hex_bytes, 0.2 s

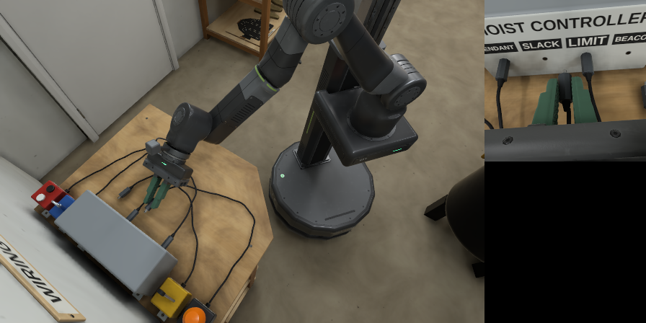R -234 658 257, -47 54 -70, -83 0 55, 14. Base. Camera 733, -1 87 49, 100 1 0

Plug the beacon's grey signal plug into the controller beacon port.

810A108127F2807807FF8800800800
